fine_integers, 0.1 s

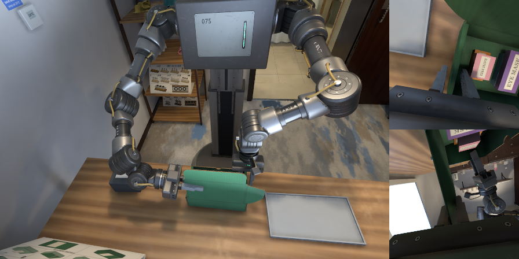R 605 -47 168, -3 98 -18, -100 -3 0, 10. L 512 112 61, 26 0 -97, 2 -100 0, 30. Base. Camera 949 57 817, -67 -18 -72, -16 98 -10
60496,-4682,16816,-13630,13213,11374,999,51164,11228,6075,-31137,-289,-4132,2966,0,0,0

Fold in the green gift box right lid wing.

60499,-4681,16802,-13619,13189,11353,695,50423,11288,9658,-31150,-154,-4130,0,1,0,0
